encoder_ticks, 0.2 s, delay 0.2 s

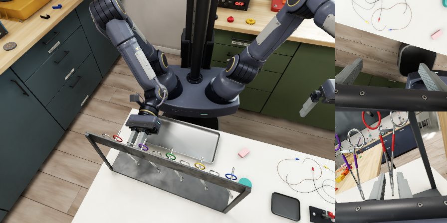R joints -5 19 14 134 -146 68 162, 518 -190 124, 97 -20 -10, -22 -91 -35, 22. L joints -4 3 -13 75 -19 98 -12, 384 379 217, 0 0 -100, 0 -100 0, 110. Torso joints 409. Camera 782 -28 730, -57 -9 -82, -12 99 -3
1994,2263,2211,3574,388,2817,3895,22,1997,2086,1900,2903,1829,3164,1914,110,409

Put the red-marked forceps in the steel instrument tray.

2003,2282,2205,3551,367,2822,3904,22,1997,2086,1900,2903,1829,3164,1914,110,409
